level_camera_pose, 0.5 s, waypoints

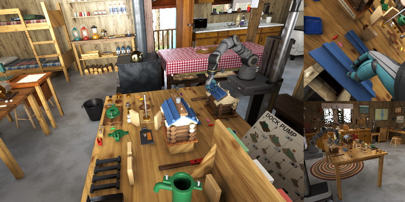R 412 545 1087, 57 82 7, -81 57 -14, 9, tips 13 27 104, 17 49 105, 4 49 105. Base. Camera 1545, -3 49 87, 100 6 0
R603636522557582507419557486009t500500500i500500500m500500500 B500500500

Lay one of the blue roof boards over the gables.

R606642522557582507419557486000t502517494i499489496m500494497
